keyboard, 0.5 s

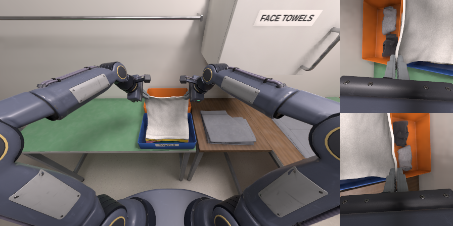R 86 362 480, -32 81 49, 0 -52 85, 3. L -122 359 480, 32 81 49, 0 52 -86, 3. Base. Head 0 45. Camera 623, 0 71 71, 100 0 0

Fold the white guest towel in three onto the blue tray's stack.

R> f28 w23 k1 x3 L> f27 w23 k1
